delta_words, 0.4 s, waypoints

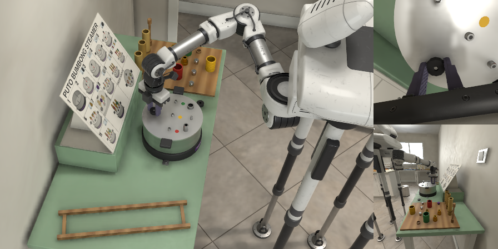R -54 1337 1160, 0 100 0, 76 0 -66, 29. Base. Camera 1481, 4 77 63, 100 -5 0

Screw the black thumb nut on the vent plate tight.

R right 1 cw 1 open 11 B500500500
